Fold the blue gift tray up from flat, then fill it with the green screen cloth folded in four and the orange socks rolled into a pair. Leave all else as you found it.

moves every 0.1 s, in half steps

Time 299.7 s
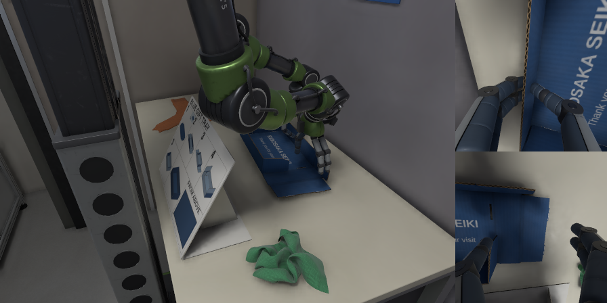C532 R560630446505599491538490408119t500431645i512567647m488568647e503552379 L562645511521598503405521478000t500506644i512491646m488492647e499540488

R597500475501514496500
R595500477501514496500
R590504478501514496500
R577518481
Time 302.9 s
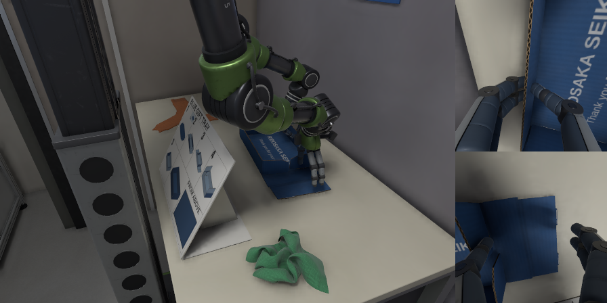C532 R561643449506599491518490402119t500432646i512567647m488568647e503551381 L562645511520598503405521478000t500506645i512492646m488492646e499540488

R485498550500504500500
R492500549500504500500
R500500549500506500500t500498499
R506502548
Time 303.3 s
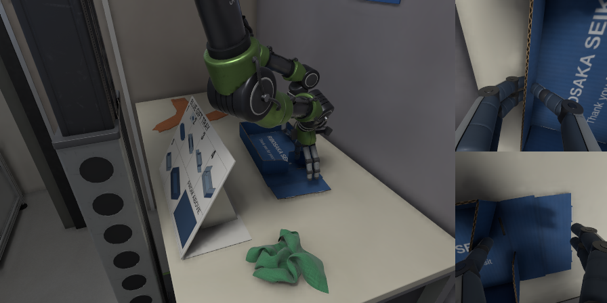C532 R560643456506599490516490402119t500431645i512567647m488568647e505550386 L562645511520598503405521478000t500506645i512492646m488492646e499540488

R513502548502506500500
R515502544
R515502536502504500500t500499500
R513500525
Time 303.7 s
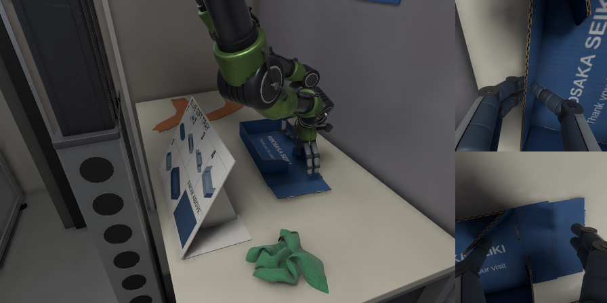C532 R562643463506599491514490401120t500430645i512567647m488568647e510547392 L562645511520598503405521478000t500506645i512492646m488492646e499540488

R507500514500502500500
hold
hold
hold
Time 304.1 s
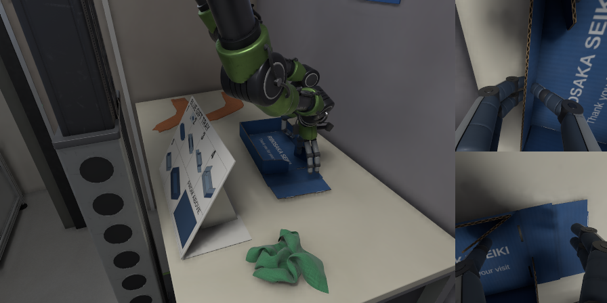C532 R563643464506599491513490401120t500430645i512567647m488568647e512546394 L562645511520598503405521478000t500506645i512492646m488492646e499540488

R497494493t500505500i500496500m500496500
R495484487t500513500i500488500m500488500
R488466471500498500500t500513500i500488500
R482452457500496500500t500512500i500488500m500489500
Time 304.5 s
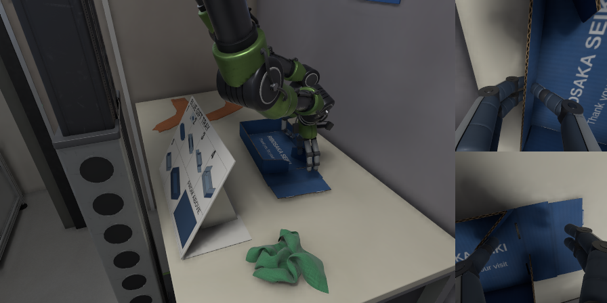C532 R562640462506599491514490401097t500442645i512556647m488558647e510547392 L562645511520598503405521478000t500506645i512492646m488492646e499540488

R482438447500496498500t500512500i500488500m500489500
R486436440501496496500t500512500i500488500m500488500
R490448439509494498500t500512500i500488500m500489500 L496506497
R497468438516492499500t500512500i500488500m500488500 L496504499
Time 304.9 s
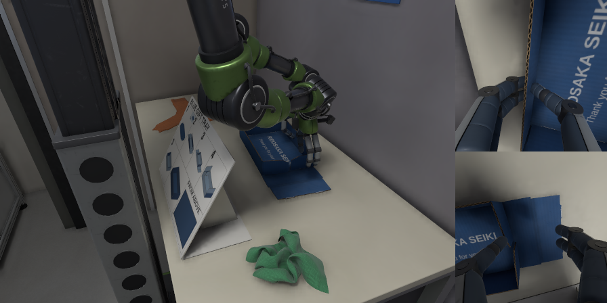C532 R560632455507599492516491402073t500455645i512544647m488546647e501552381 L562645511520598503405521478000t500507645i512492646m488492646e499540488

R500488439524492501500t500512500i500488500m500488500 L496498499
R502504439533490501500t500510500i500489500m500488500 L494494499
R502512439536490501500t500505500i500495500m500495500 L495486497
R500516439539490500500t500503500i500496500m500495500 L491478496
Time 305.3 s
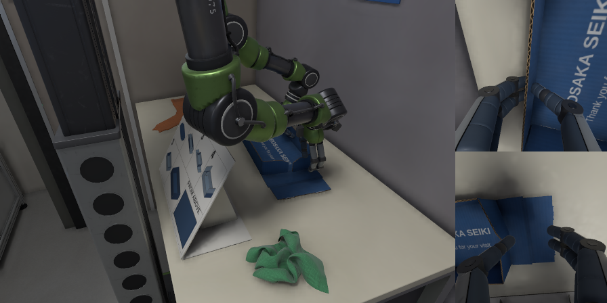C532 R560632445506599510521509403049t500467645i512532647m488534647e495554372 L562644511520598503405520478000t500507645i512492646m488493646e498541487

R500518441539490500500t500505499i500496499m500496499 L491470496
R500520443539490500500t500501500i500498500m500497500 L486466497
R500526451538492502500t500505499i500496499m500496499 L486462497
R500532461538492502500t500499500i500501500m500499500 L486462497
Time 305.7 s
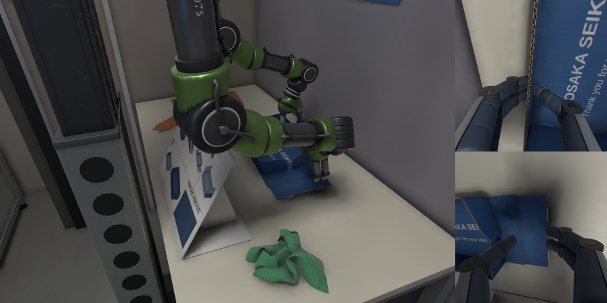C532 R560634437505596529526527407043t500470645i512529646m488530646e491554367 L560640511520598503405520478000t500507646i512492645m488493646e493544485

R498542471538494502500 L486464497
R498546479539494500500m500501501 L486466497t500486494i500513494
R497548485539494500500 L486470497
R497546487536494501500m500501500 L488476498
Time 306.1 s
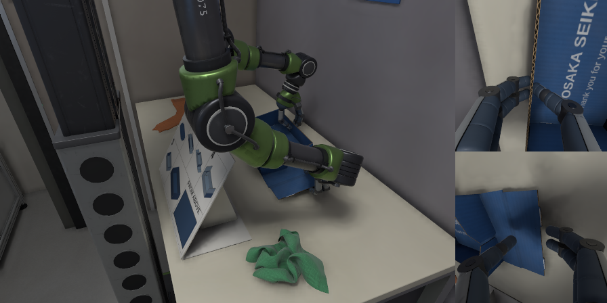C532 R560642434502586550529548417044t500469645i512530646m488530647e494554368 L558634511520598503405520478000t500508646i512493645m488493646e488547484

R496538489531496500500 L491482496
R498528491522498501500 L493488496
hold
L496496499
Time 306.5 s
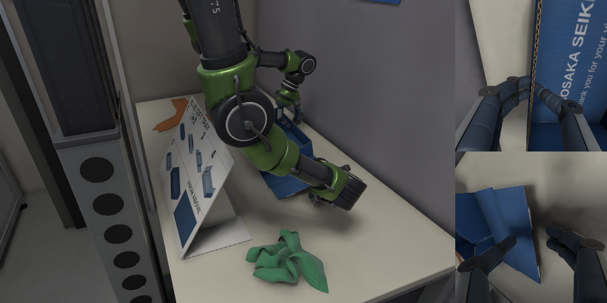C532 R560646433501580560530557424045t500469645i512530646m488531647e503553369 L557632510520598503405520478000t500508646i512493645m488493646e486548483

hold
hold
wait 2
R497500505
R494500511
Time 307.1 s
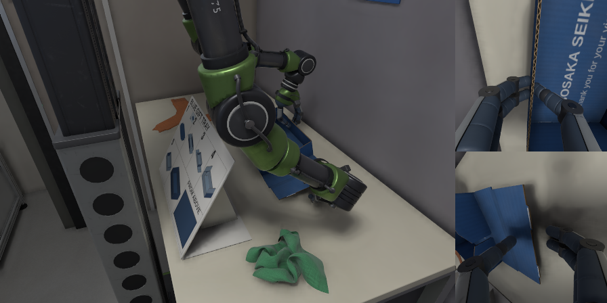C532 R560646433501580561530557424045t500469645i512530646m488531647e503552370 L557632510520598503405521478000t500508646i512493645m488493646e486548483

R491500525
R487498534
R485498544
R484498546
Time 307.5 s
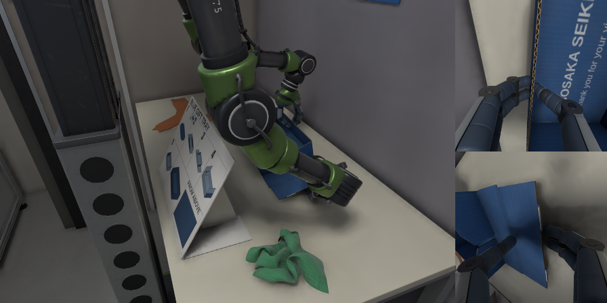C532 R558646438501580560530557424045t500469645i512530646m488531647e503552371 L557632510520598503405521478000t500508646i512493645m488493646e486548483

R488500538
R490500529
L500502498
R496498507 L504508499
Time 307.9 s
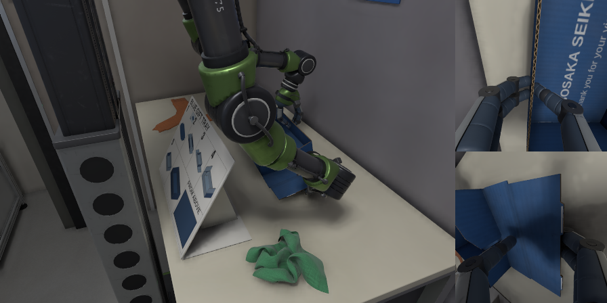C532 R557647443501580560530557424045t500469645i512530646m488531647e503552372 L557632511520598503405521478000t500508646i512493645m488493646e486548483

L508518500
L510526502
Rm500499500 L512532502
L512536502
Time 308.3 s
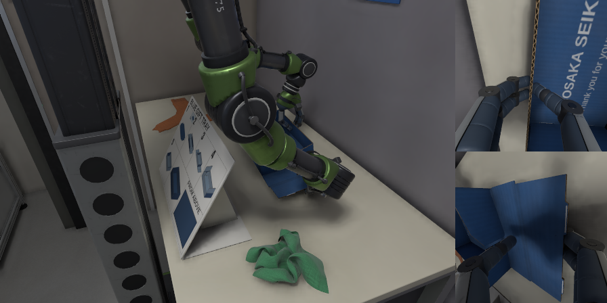C532 R557647443501580561530557424045t500469645i512531646m488531647e504552372 L559636511520598503405520478000t500508646i512493645m488493646e489546484

L512538502
L510538500
L508534500
Ri500499501 L506530499
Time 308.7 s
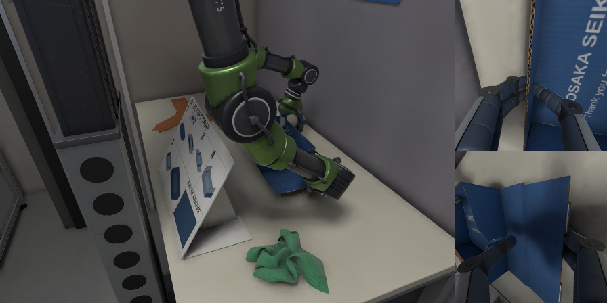C532 R557647443501580561530557424045t500469645i512531646m488531647e504552372 L561642511520598503405520478000t500507646i512492646m488493646e495543486

L504524501
L502518500
L500514500
L498510500
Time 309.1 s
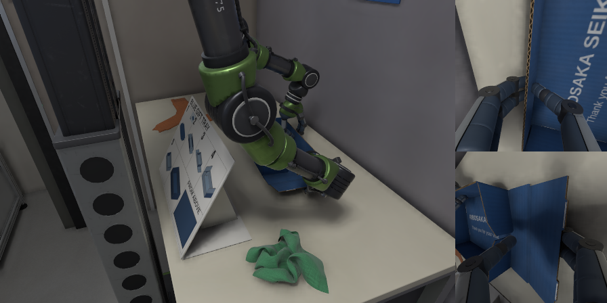C532 R557647443501580561530558424045t500469645i512531647m488531647e504552372 L562645511520598503405520478000t500507646i512492646m488493646e499541488

hold
L498510500
Ri500498499
hold
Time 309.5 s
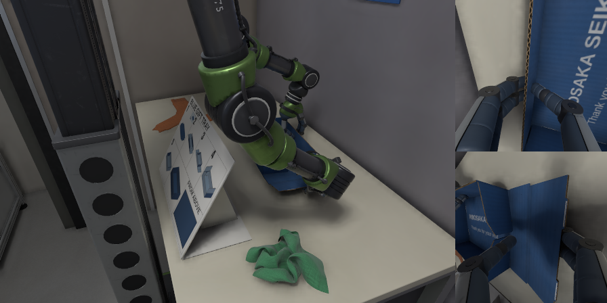C532 R557646443501579561530558424045t500469645i512531647m488531647e504552372 L562645511520598503405521478000t500507645i512492646m488493646e499540488

L496510499
hold
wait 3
R498498502
hold
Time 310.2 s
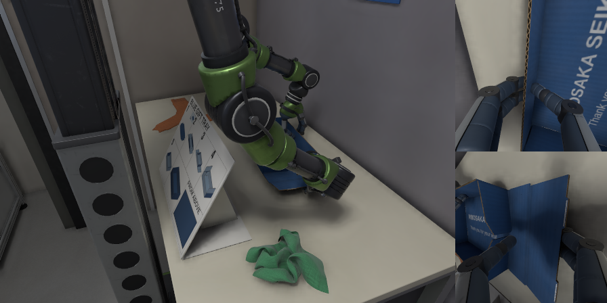C532 R557646443501579561530558424044t500469645i512530646m488531647e504552372 L562645511520598503405521478000t500507645i512492646m488493646e500540488

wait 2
R500500502i500499500
hold
L494508499
hold
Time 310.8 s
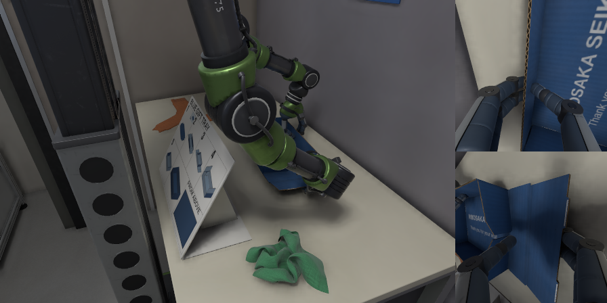C532 R556646443501579561530558424045t500469645i512530646m488531647e504552372 L562645511520598503405521478000t500507645i512492646m488493646e500540488

hold
hold
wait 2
R500494500500498502500 L496508499
R500488500
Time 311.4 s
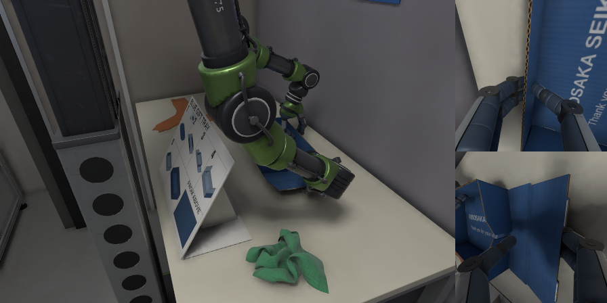C532 R556646443501580561530558424045t500469645i512531646m488531647e504552372 L562645511520598503405521478000t500507645i512492646m488493646e499540488

R500478500499498504500
R498470502499498506500
R495462505498498508500
R492458509i500499500
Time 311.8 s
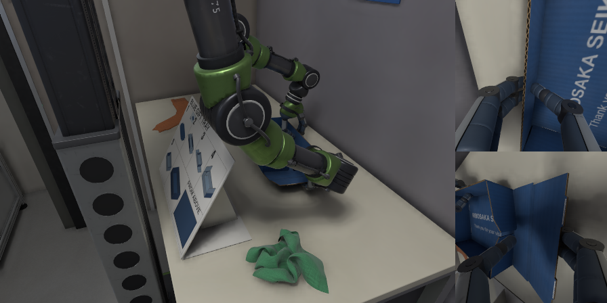C532 R556642444498580560529558424045t500469645i512532647m488531647e501553371 L562645511520598503405521478000t500507645i512492646m488492647e499540488

R491456512499500506500
R488456516499500506500
R490456520497500505500i500496499
R489458522
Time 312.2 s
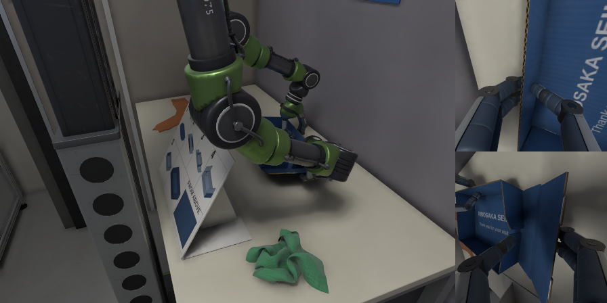C532 R555635446495581559527558423046t500469645i512533647m488531647e497553370 L562645511520598503405521478000t500506645i512491646m488492647e500540488

R489460524497500504500i500495499
R488460526497500504500 L492508498
R488464528497502505500i500494499
R487466532495500505500 L494508499
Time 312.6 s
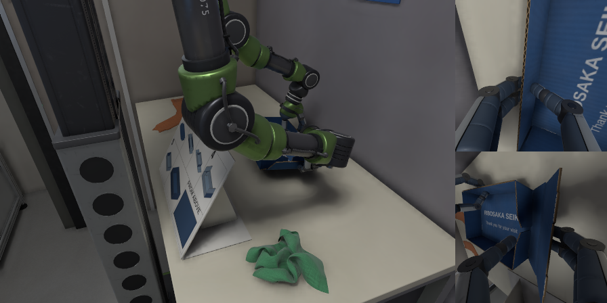C532 R553630450494581558525557422045t500469645i512532647m488531647e494554369 L562645511520598503405521478000t500506645i512491646m488492647e500540488

R487470534i500494499
R488472536497500504500i500494499
R488474538497500504500
R486476540497500504500
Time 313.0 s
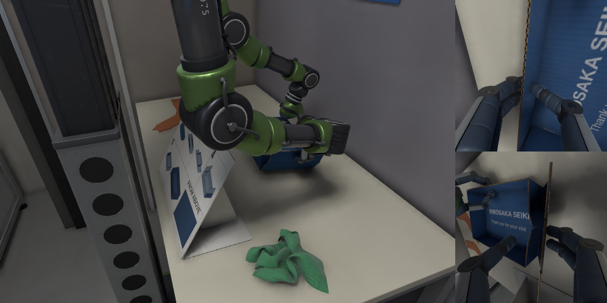C532 R552626455492582556524556421044t500469645i512530647m488531647e493554369 L562645511520598503405521478000t500506645i512491646m488492647e500540488

R488480540497500504500
R487484542497500504500
R487486542
R487486542498500502500
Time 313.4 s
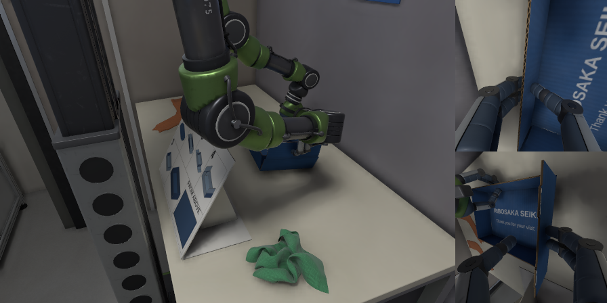C532 R550623462491583555523555420044t500469645i512529646m488530647e494554371 L562645511520598503405521478000t500506645i512491646m488492647e500540488

R489490534
R493492525i500497499
Ri500498499
hold
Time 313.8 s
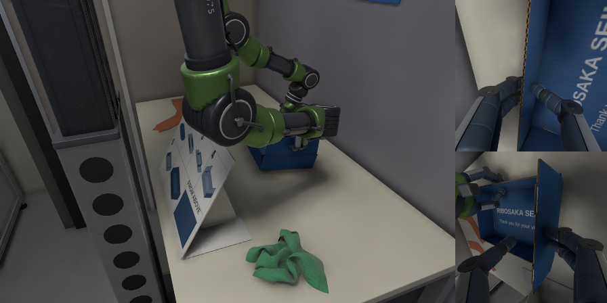C532 R549622466490584554523555420044t500469645i512529646m488530647e495554372 L562645511520598503405521478000t500506645i512491646m488492647e500540488

Ri500499500
R498498502
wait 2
R498500502 L494508499
R496502501 L492508498t500488496i500515493
R493504505500502500500i500499500 L490508498
R489506506 L488508498
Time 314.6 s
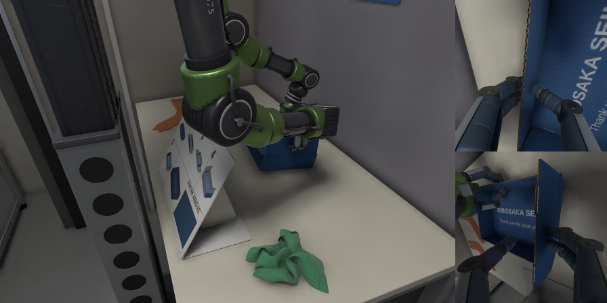C532 R548622466490584554523555420044t500469645i512530646m488531647e495554372 L562645511521598503405521478000t500506645i512491646m488492647e499540488

R486508507500504500500 L486508497
R484508507500504500500 L486510497500500500500
R484508509500504500500 L486510497
R486506509
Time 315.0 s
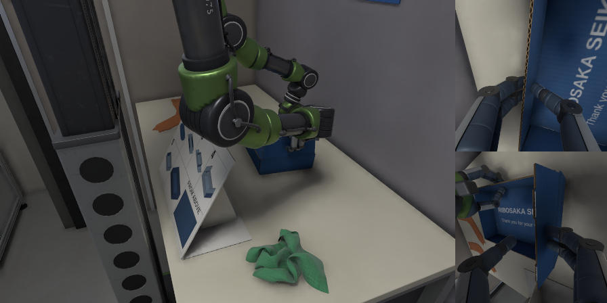C532 R546623467491584554521555419045t500469645i512530646m488531647e494554371 L561645511521598503405521478000t500506645i512491646m488492647e497542487

R489504514500502500500i500499500
R490500516
R492498517
R492498517
